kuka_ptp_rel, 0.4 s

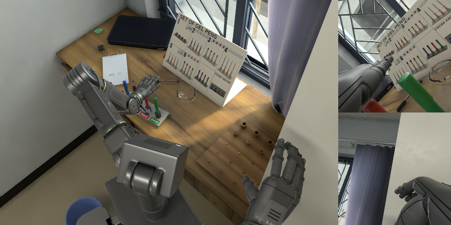R joints 54 143 14 123 -6 22 -153, 235 -121 1640, 53 74 -42, 65 -3 76, 81, tips 13 -10 103, 18 89 104, 3 90 105, -11 90 102, -24 88 86. L joints 23 111 -88 113 138 48 -21, 306 613 999, 38 27 -88, -72 -51 -47, 23, tips 47 -87 62, 22 -121 81, 4 -126 89, -15 -122 82, -34 -103 72. Torso joints 841. Base. Camera 5 -276 2165, 22 53 -82, 87 -49 -8

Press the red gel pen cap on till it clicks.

L: PTP_REL {A1 0.11, A2 -1.49, A3 0.84, A4 -2.10, A5 0.52, A6 -1.06, A7 -0.39}
